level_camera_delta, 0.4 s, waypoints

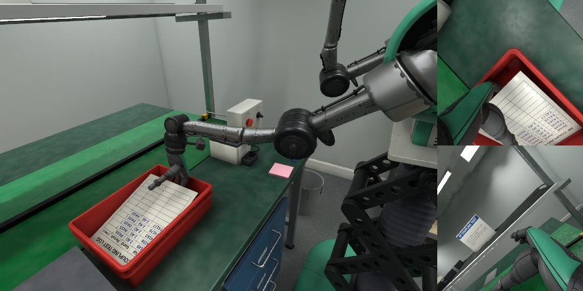R 112 -101 750, -89 6 -46, -46 -7 88, 96, tips 15 -12 123, 21 106 124, 4 106 125, -13 107 122, -28 104 102. L -189 460 539, -53 62 -58, -38 -78 -49, 96, tips -2 9 121, 11 -100 125, 3 -132 120, -17 -130 112, -38 -107 100. Camera 1300, -3 48 87, 100 7 0

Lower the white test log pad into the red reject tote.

R500500500 L498501497497494495500t500500500i499482492m500483486r499488489l497495495
